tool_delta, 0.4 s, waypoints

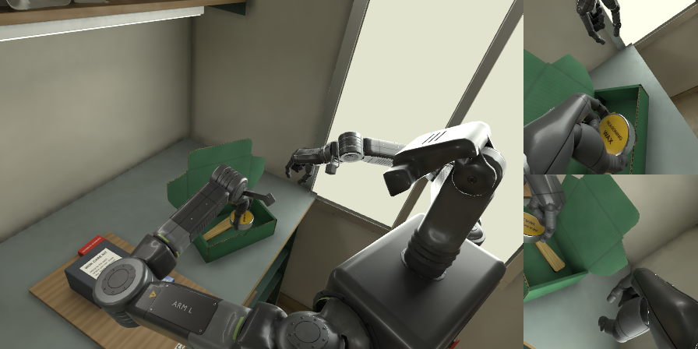R 197 604 844, -11 98 17, -90 -17 41, 14, tips 15 26 124, 15 67 126, 6 44 74, -10 40 66, -22 39 60. L 34 654 682, 0 100 -1, -32 -1 -95, 43, tips 15 -7 124, 15 -86 125, 6 -45 63, -10 -42 56, -22 -42 51. Base. Camera 1621, 8 58 81, 99 -14 0

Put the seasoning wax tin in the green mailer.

R500500500500500500499t500500500i500500500m499499500r500500499l500500500 L509433540501500498486t501482499i501517499m500500501r500500500l501501500 B500500500
